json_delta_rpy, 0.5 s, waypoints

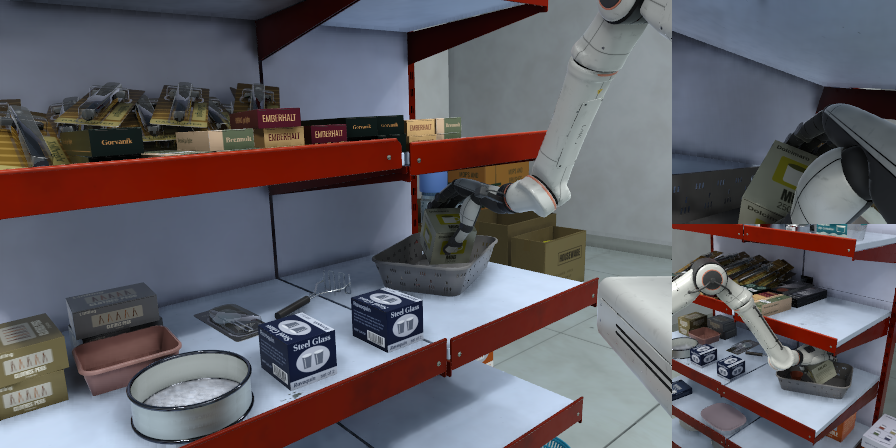R 785 349 123, 36 55 -75, 79 26 56, 101, tips 21 4 177, 30 134 181, 6 119 178, -17 123 172, -40 129 154. Camera -472 402 390, 97 16 -19, 15 -99 -5

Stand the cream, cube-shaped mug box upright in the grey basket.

{"arm": {"position": {"x": 18.9, "y": -2.0, "z": -32.4}, "rotation": {"roll": -4.2, "pitch": 8.2, "yaw": -5.9}, "grip": 0.63, "thumb": {"thumb_x": -2.2, "thumb_y": 16.0, "thumb_z": 0.8}, "index": {"index_x": 0.0, "index_y": 0.4, "index_z": -0.1}, "middle": {"middle_x": 0.1, "middle_y": -11.0, "middle_z": -1.6}, "ring": {"ring_x": 0.0, "ring_y": -0.2, "ring_z": 0.0}, "little": {"little_x": 0.9, "little_y": -0.9, "little_z": 0.3}}}
